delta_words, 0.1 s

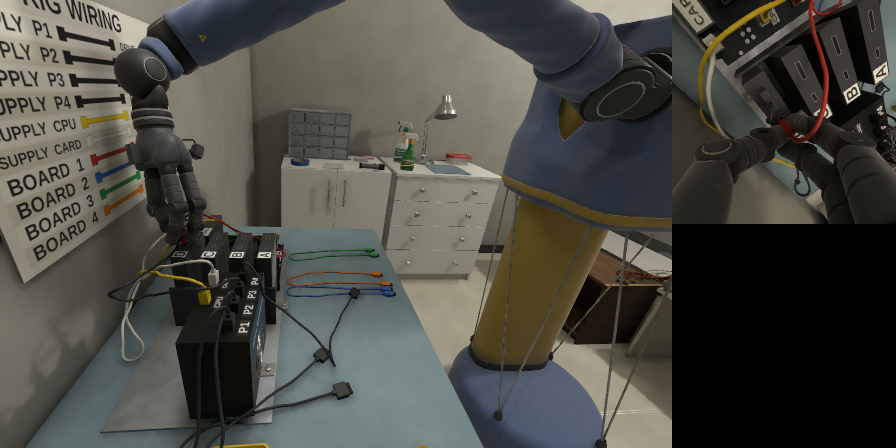R -265 251 482, 19 95 -25, 83 -29 -47, 0, tips 0 -7 176, 15 13 180, -15 3 177. Base. Camera 1231, 3 41 91, 100 -7 0

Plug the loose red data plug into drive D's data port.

R down 1 cw 1 tipright 1 open 1t500512494i500485494m500493497 B500500500
